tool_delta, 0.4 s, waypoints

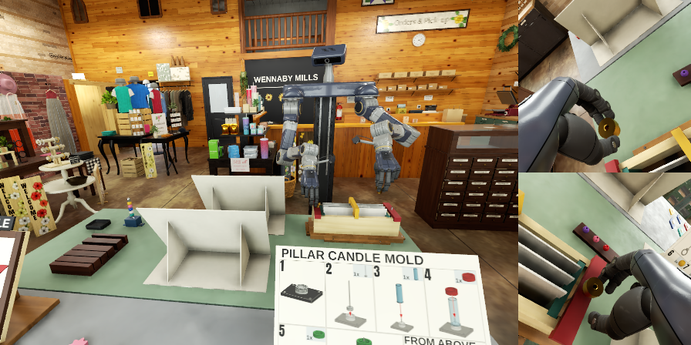R 227 455 991, 0 100 0, -13 0 -99, 36, tips 15 23 125, 25 77 126, 6 71 125, -10 40 66, -22 39 60. L 457 350 871, -2 100 -1, 14 1 99, 20, tips 16 -28 124, 24 -63 125, 6 -63 125, -10 -43 56, -22 -42 51. Base. Camera 1446, -1 30 95, 100 3 0

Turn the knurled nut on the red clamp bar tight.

R524531501500500500496t500500500i499493498m500499500r500500500l500500500 L501501499500500500485t501492498i500504499m500503498r500501500l501501501 B500499499
